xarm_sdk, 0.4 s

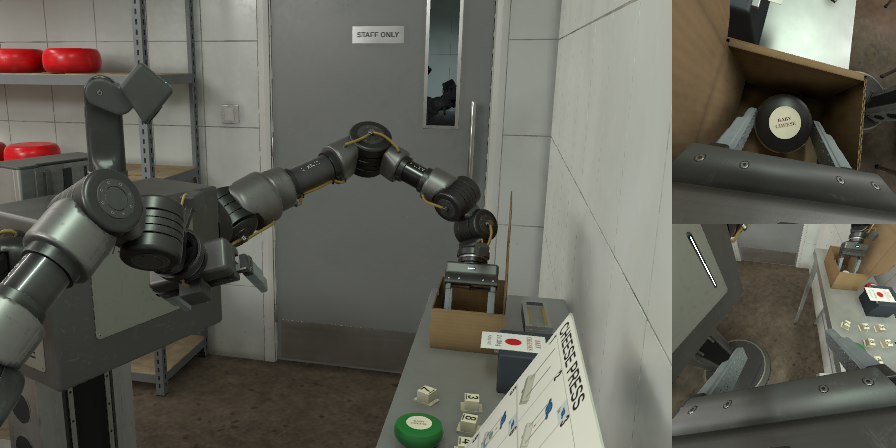R 337 -30 242, -21 75 -62, 84 46 28, 110. L 482 548 43, 19 -52 -83, -94 -34 0, 74. Base. Camera 995 -700 571, -55 80 -24, 83 56 0
right.set_servo_cartesian([337.2, -30.3, 242.4, 155.9, -47.0, 136.9])
right.set_gripper_position(850)
left.set_servo_cartesian([482.2, 547.8, 43.2, 179.7, -33.4, -69.8])
left.set_gripper_position(575)
base.move(0.0, 0.0, 0.0)

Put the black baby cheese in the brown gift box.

right.set_servo_cartesian([336.8, -30.9, 242.5, 155.8, -47.1, 137.0])
left.set_servo_cartesian([482.1, 548.5, 24.5, 179.9, -33.5, -69.9])
left.set_gripper_position(683)
